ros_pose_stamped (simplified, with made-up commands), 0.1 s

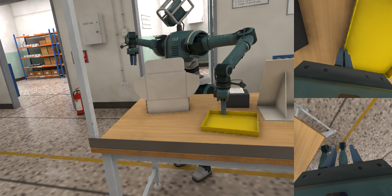R 345 -198 232, 8 1 -100, 5 -100 -1, 41. L 259 603 21, -1 0 -100, 83 56 -1, 2. Base. Camera 1025 1264 414, -44 -85 -28, -87 49 -11
right_pose: {position: {x: 0.3451, y: -0.1979, z: 0.2316}, orientation: {x: -0.999, y: -0.027, z: -0.042, w: 0.006}}
right_gripper: {position: 0.0411}
left_pose: {position: {x: 0.2592, y: 0.6032, z: 0.0210}, orientation: {x: -0.468, y: -0.884, z: 0.002, w: 0.003}}
left_gripper: {position: 0.0024}
base: {forward: 0.0000, left: 0.0000, turn_left: 0.000}

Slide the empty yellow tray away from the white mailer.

right_pose: {position: {x: 0.3451, y: -0.1977, z: 0.2313}, orientation: {x: -0.999, y: -0.027, z: -0.042, w: 0.006}}
left_pose: {position: {x: 0.2724, y: 0.6163, z: 0.0210}, orientation: {x: -0.469, y: -0.883, z: 0.004, w: 0.004}}
left_gripper: {position: 0.0003}
base: {forward: 0.0000, left: -0.0001, turn_left: 0.000}
